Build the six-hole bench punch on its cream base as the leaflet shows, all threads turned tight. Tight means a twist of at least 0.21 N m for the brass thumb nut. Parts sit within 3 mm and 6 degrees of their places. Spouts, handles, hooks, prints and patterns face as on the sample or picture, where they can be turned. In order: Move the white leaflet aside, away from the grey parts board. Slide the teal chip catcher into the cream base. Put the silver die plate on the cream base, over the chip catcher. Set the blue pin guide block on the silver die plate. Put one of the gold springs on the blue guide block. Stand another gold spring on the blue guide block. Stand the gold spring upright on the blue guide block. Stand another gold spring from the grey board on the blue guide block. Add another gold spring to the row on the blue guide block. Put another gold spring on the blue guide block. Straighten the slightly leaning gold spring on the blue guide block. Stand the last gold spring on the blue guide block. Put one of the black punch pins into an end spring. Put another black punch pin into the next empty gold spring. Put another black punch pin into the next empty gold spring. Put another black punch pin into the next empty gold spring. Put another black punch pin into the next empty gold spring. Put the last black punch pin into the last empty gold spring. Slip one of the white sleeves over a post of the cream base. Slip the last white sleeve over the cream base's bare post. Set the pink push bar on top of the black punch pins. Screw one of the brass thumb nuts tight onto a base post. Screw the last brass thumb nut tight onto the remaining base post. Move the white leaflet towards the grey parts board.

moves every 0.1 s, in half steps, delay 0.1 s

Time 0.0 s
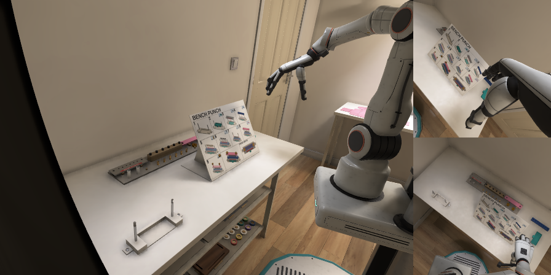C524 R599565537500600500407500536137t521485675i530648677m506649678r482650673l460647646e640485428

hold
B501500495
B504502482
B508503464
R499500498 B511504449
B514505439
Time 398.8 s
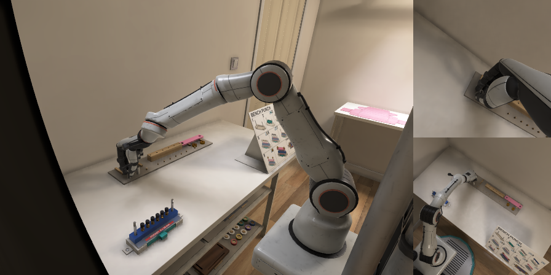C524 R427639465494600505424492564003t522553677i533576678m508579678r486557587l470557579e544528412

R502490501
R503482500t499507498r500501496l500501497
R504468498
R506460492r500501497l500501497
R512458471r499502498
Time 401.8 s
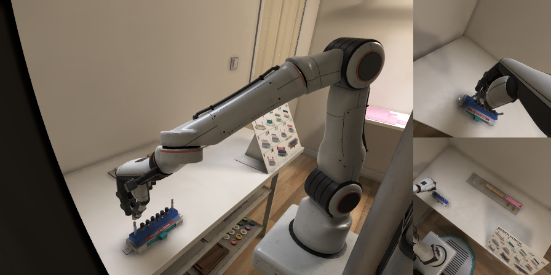C524 R456616381493600505424492564003t521554676i533576678m509579678r486561579l469560572e579511387

Rt499509497m500493497
hold
Rt499510497
Ri500497499
hold
hold
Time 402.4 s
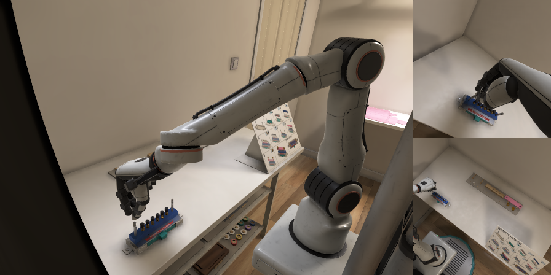C524 R456616381493600505424492564002t521554676i534576678m509579678r486561579l469560572e579511387

hold
R500500503
hold
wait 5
R504502498500502500500
R504508495
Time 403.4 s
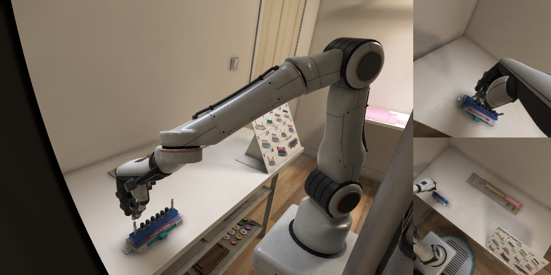C524 R456616381493600505424492564002t521554676i534576678m509579678r486561579l469560572e578511387

R504512495
R504512498
R503508500
R502506501
R502504501
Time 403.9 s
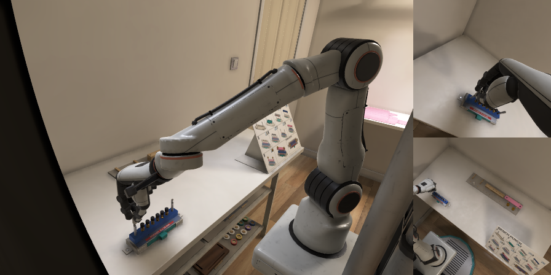C524 R456619381493600505424492565002t521554676i534576678m509579678r486561579l469560572e577511387

hold
hold
R502502501
R502508501
R503510502
R503508502
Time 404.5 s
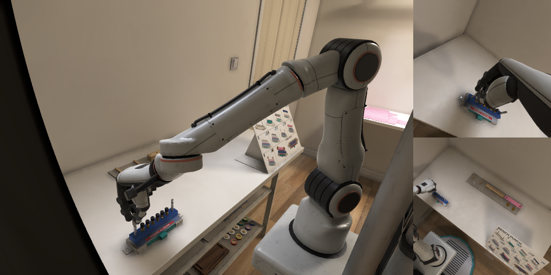C524 R456621381493600505424492565002t521554676i534576678m509579678r486561579l469560572e576512386

R502504501
R500502500
R500500500
R500500500
R501498498
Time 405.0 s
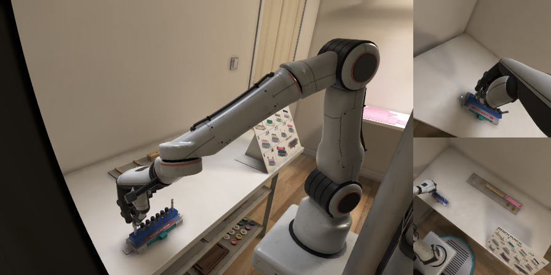C524 R456623381493600505424492565002t521554676i534576678m509579678r486561579l469560572e576512386

hold
R503498500
Rt500510497i499498499m499492496
R504500501
hold
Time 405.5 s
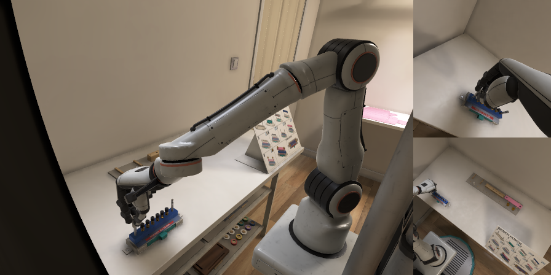C524 R456623380493600505424492565002t521554676i534576678m509579678r486561579l469560572e576512386

R503498502
hold
R502500501
R500502500
hold
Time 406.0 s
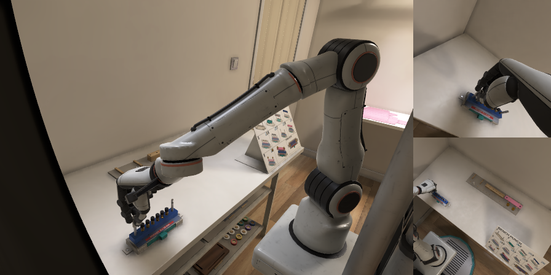C524 R456623381493600505424492565002t521554676i534576678m508579678r486561579l469560572e576512386

hold
hold
R502506501
R502516501
R502528501
R502532501
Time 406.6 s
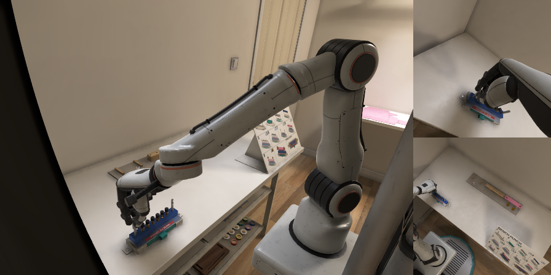C524 R456625380493600505424492565002t521554676i534576678m508579678r486561579l469560572e575512386

R502526501
R502514501
R504506501
hold
hold
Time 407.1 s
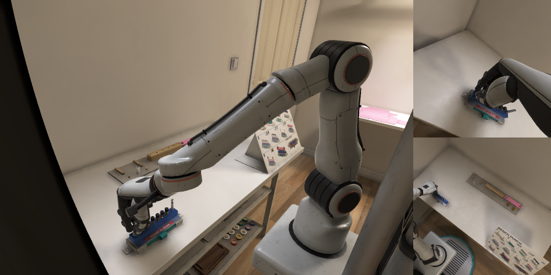C524 R456631381493600505424492565002t521554676i534576678m508579678r486561579l469560572e572513385

Rt499507498m500494498
Rt500502499i500499500m500498499
Rt500499500i500501500m500501500
Rt500499500i500501500
Rt500498500i500502500m500502500
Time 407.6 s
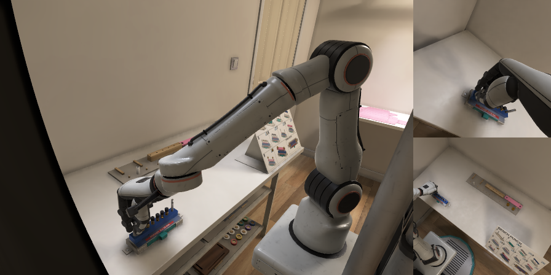C524 R456631381493600505424492565004t522553676i534577678m508580678r486561579l469560572e572513385

Rt500497500i500503500m500502500
Rt500494500i500508500m500506500r500499502l500499502
Ri500509499m500507499r500500505l500500504
Rt500496500i500506500m501504500r500498505l500498505
Rr500497509l501497508
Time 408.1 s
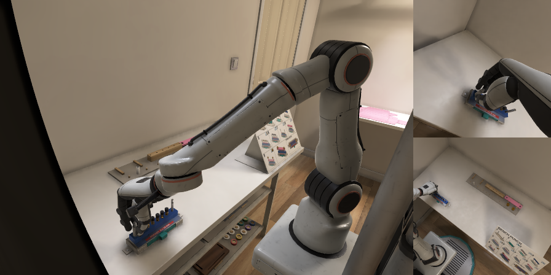C524 R456631380493600505424492565016t521548676i534585678m508586678r486560582l468559574e572513385

hold
Rr500501505l501500504
Rr500500503l501500502
Rr500500503l501500502
Rr500499502
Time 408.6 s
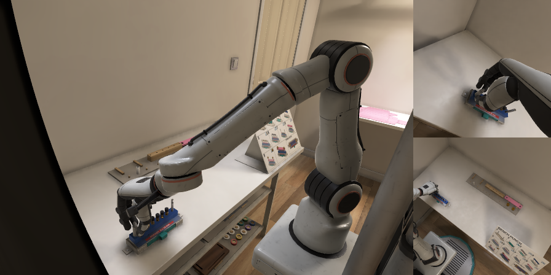C524 R456631380493600505424492565020t521546676i534587678m509587678r486559591l469557582e572513385

Rr500499502l500499502
R502488501
R502476501
R502462501
R499454504
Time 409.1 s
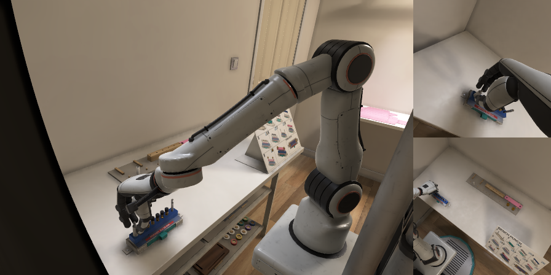C524 R456628381493600505424492565020t521546676i534587678m509587678r486557594l469555585e573512385

R496454525
R490466551
R484484579
R480502596
R478512605
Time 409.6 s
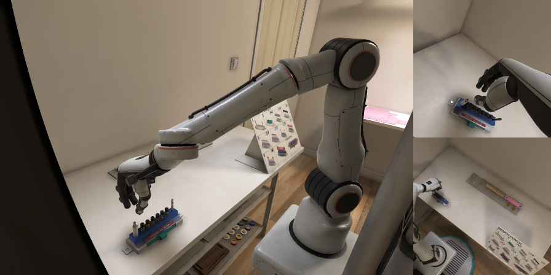C524 R453620393494600505424492565020t521546676i534587678m509587678r486557594l469555585e577511388

R477512604
R478510605
R478510605
R478512605
R478510605
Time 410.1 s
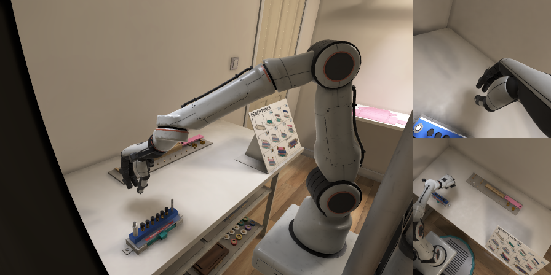C524 R447623421494600504424493565020t521546676i534587678m509587678r486557594l469555585e571513394

R479510608
R478510605
R477512607
R478510605
R479510604
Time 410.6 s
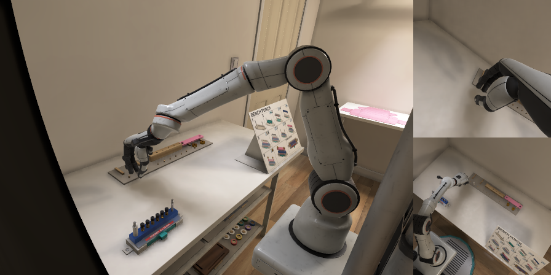C524 R440627449494600504424493565020t521546676i534587678m509587678r486557594l469555585e561517402

R480508596
R484506579
R488504567
R493504545
R496502528
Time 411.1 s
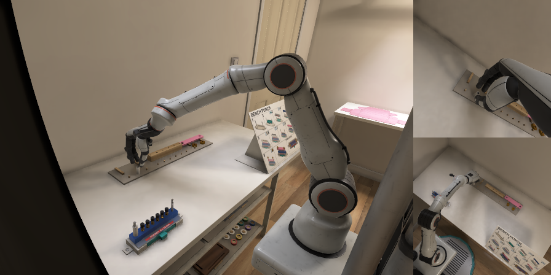C524 R435630471494600504424493565020t521546676i534587678m509587678r486557594l469555585e553523412

R499500514
hold
hold
hold
hold
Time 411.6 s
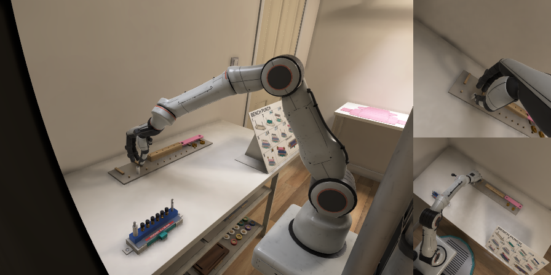C524 R434630474494600505424492565020t521546676i534587678m509587678r486557594l469555585e551524413

hold
R502496497
hold
hold
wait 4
R502508501
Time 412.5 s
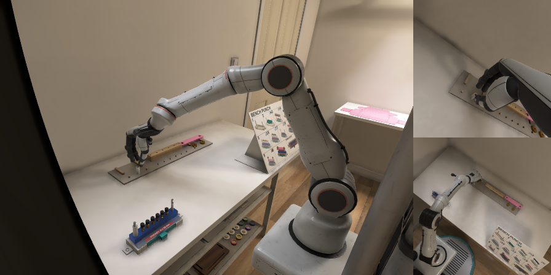C524 R434630474494600505424492565020t521546676i534587678m509587678r486557594l469555585e552524413

R500520500
R500532500
R502536501
R502532501
R503520500
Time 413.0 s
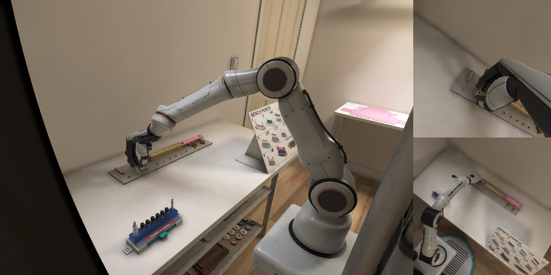C524 R434637474494600505424492565020t521546676i534587678m509587678r486557594l469555585e549526414

R503508500
R503502500
hold
hold
Rt500502500i500497500m500497500
Rt500504500i500495500m500494500
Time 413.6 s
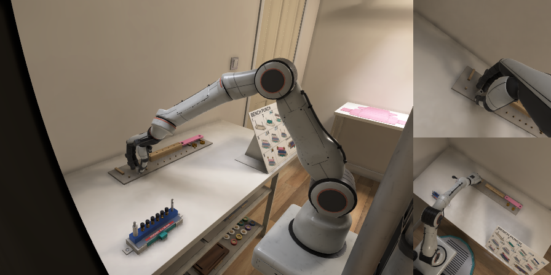C524 R434639474494600505424492565020t521546676i534587678m509587678r486557594l469555585e548527415

Ri500495500
Rt500504500i500495500m500494500
Rt500503500i500495500m500494500
Rt500503500i500495500m500494500
Rt500499500i500494500m500494499
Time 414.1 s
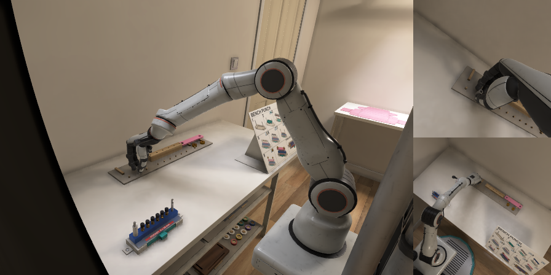C524 R434639474494600505424492565006t522551676i534579678m509578679r486557594l469555585e548527415

Rt500502499i499499499m500499499r500500499l501500499
Rt501507498i499498498m500498498r500501497l501501497
Rt501513496i499498498m499498498r500500496l501501496
Ri499496499m499496498r500500496l501501496
Rt501510497i499495498r500500496l501501496
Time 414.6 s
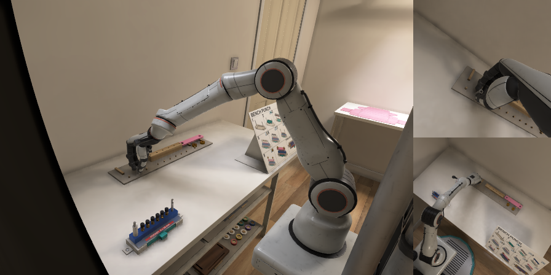C524 R434639474494600505424492565003t522553676i534578678m509576678r486557591l470556582e548527415

Rt501508498i498494498r500500496l501501496
Ri498493498r500500496
Rr500501496l500501497
R503496500r499501496l500501497
R503490500
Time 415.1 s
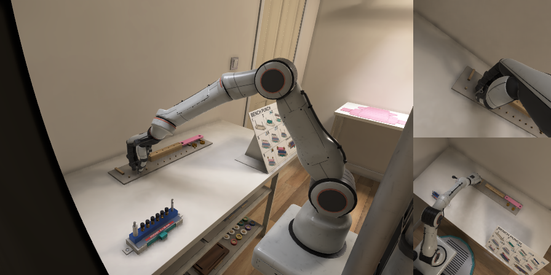C524 R434639474494600505424492565002t522554676i533578678m508576677r486558585l470558576e548527415

R503480500r499501496l500501497
R503468500
R506460492
R520458475r500502499l500501499
R534462453
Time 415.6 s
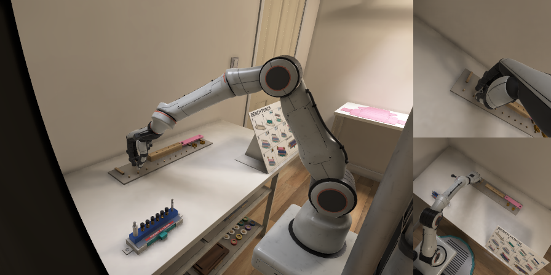C524 R435632473493600505424492565002t522553676i533578678m508575677r486559580l469559573e551525414

R548468433
R555472421
R558476416
R558476416
R561476413
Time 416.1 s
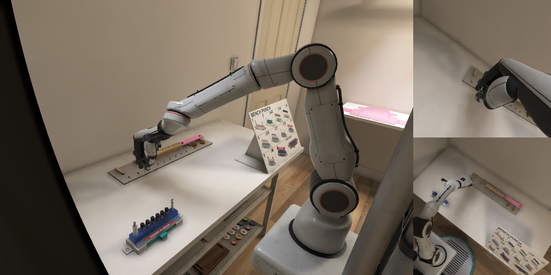C524 R448625454493600506424491565002t522553676i533578678m508575677r486560580l469560572e565515403

R561474413
R560476415t500509497r500501499
R558476416
R558476416
R558476416
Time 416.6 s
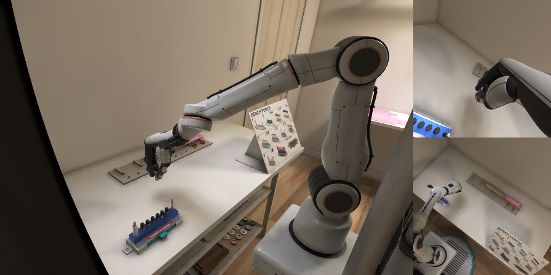C524 R464618431492600506425490565002t521554676i533578678m508576677r486561579l469560572e586510394

R557478418
R552480424
R544492438
R534506453
R518516474
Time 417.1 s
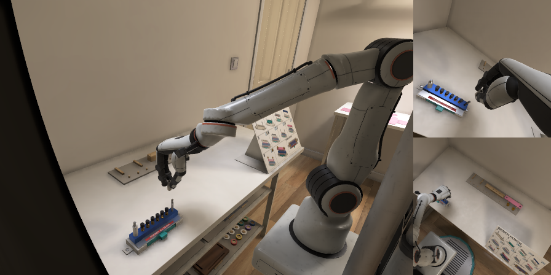C524 R477613412492600506425490565002t521554676i533578678m508576677r486561579l469560572e604510392

R506518489
R502514497
hold
hold
hold
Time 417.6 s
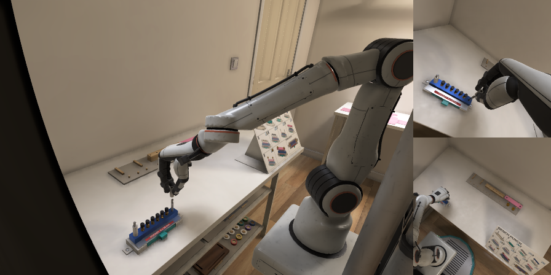C524 R479617409493600505424492565002t521554676i533578678m508576677r486561579l469560572e604510392

Ri499493497m500497499
hold
R500500503
hold
hold
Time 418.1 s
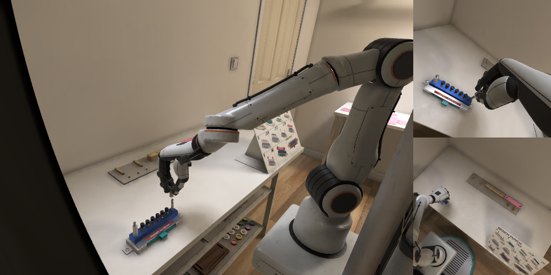C524 R479617409493600505424492565002t520554676i534577678m508576678r486561579l469560572e604510392

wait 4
R503504500
R507508498
R507512498
R504510498
R503510500
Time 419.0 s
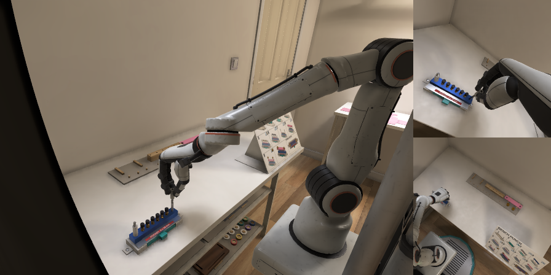C524 R479618409493600505424492565002t520554676i534577678m508576678r486561579l469560572e604510392

R502508501
R502504501
hold
hold
R502504501
R502508501
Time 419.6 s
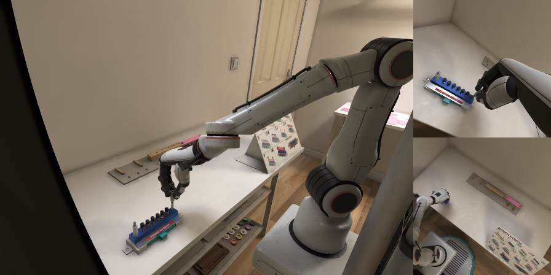C524 R480620409493600505424492565002t520554676i534577678m508576678r486561579l469560572e603510392

R502510501t502509498
R503508502
R502506501
R499502502t502506498i498496498m500498499
hold
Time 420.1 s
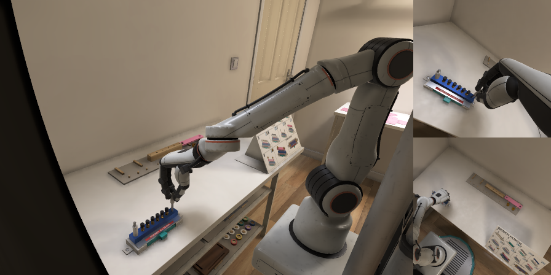C524 R480623409493600505424492565002t521554676i534577677m508576678r486561579l469560572e602509392

R500500500
Ri499495499
R501500498
R503500500
R504500501
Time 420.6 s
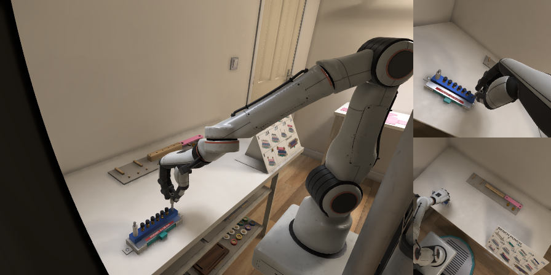C524 R479623408493600505424492565003t521553676i533578678m508576678r486561579l469560572e601509392

hold
hold
R503500502
R502500504
R500500503
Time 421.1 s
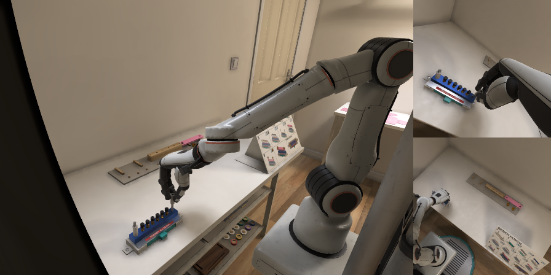C524 R480623408493600505424492565003t521553676i534578678m508576678r486561579l469560572e601509392

R500500500
hold
hold
hold
R502508501
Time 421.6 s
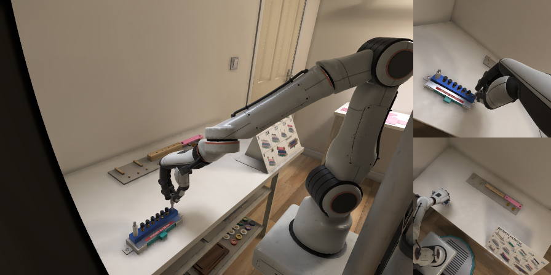C524 R480623409493600505424492565003t521553676i534578678m508576678r486561579l469560572e601509392

R502518501
R502528501
R503530500
R503526500
R502518501
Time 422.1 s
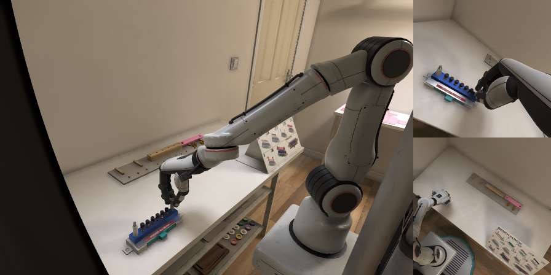C524 R480629409494600505424492565003t521553676i534578678m508576678r486561579l469560572e597509392

hold
R502500501
hold
hold
hold
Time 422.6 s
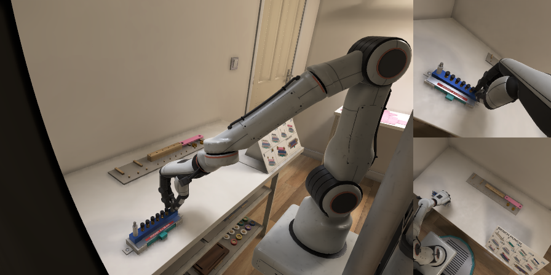C524 R479631409493600505424492565003t521553676i534578678m508576678r486561579l469560572e596509392

Rt501503499i499497499m500499500
Rt501500500i500499500m500499500
Rt500499500i500501500m500501500
Rt500499500i500502500m500502500
Rt500498500i500503500m500503500
Rt500497500i500503500m500504500
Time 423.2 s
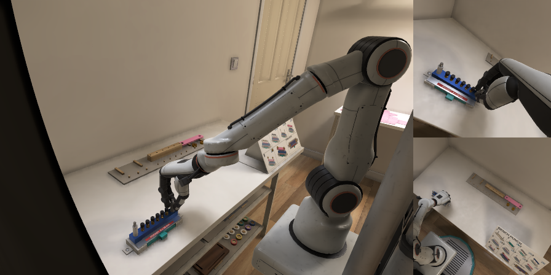C524 R479631409493600505424492565006t521551676i534579678m508577678r486561579l469560572e596509392

Rt500493500i500508500m500509500r500500504l501497503
Rt500495501i500506500r500498505l500498504
Rt500498501r500497510l501497508
Rl501499505
Rr500500505
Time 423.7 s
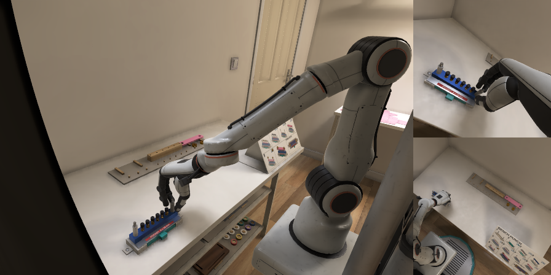C524 R479631409493600505424492565020t521545677i534587678m509586678r486559584l469557576e596509392

Rr500500503l500500502
Rr500500503l500500502
Rl500500502
Rr500499502l500500502
R502494501t500496500i500504500m500504500l501500502
R502484501t500490500i500510500m500510500
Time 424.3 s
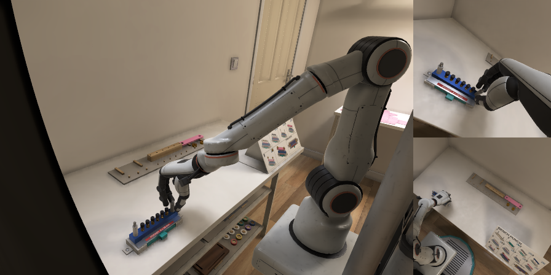C524 R479631409493600505424492565020t521546677i534587678m509587678r486558593l469556582e596509392

R502470501t500488500i500511500m500511500l501499501
R502456501l500499501
R502454514
R502460540
R504474567500500497500
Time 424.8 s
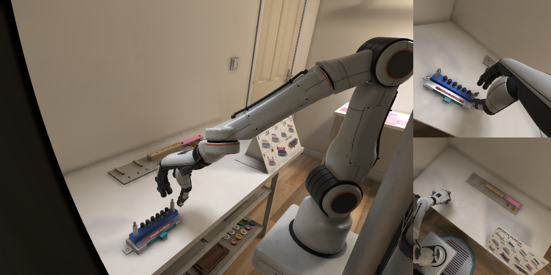C524 R480623410493600505424491565043t521534677i534599678m509599678r486557593l470555584e601509392

R505492591
R507506607
R507510610500500500500
R507508607500500500500
R507508607
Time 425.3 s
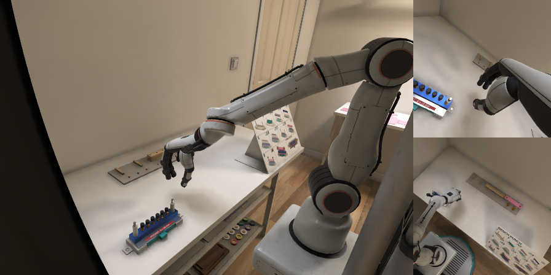C524 R481621433495600504424494565044t521534677i534599678m509599678r486557593l470555584e600509391

R507510610
R507508610501502498500
R507508610
R509508609
R509510611
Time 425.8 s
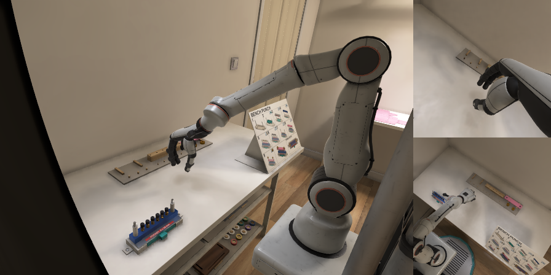C524 R482624462497600502424496565044t521534677i534599678m509599678r486557593l470555584e589510396

R507510610501500498500
R507510607
R507510610
R509510609
R508510606500500500500
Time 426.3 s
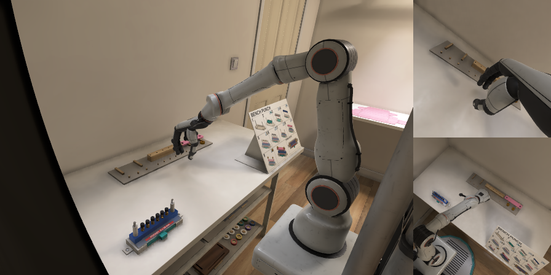C524 R483627491498600502424497564044t521534677i534599678m509599678r486557593l470555584e577513410

R508510606
R507508605
R505508603503502500500
R505508603501502498500
R505510603
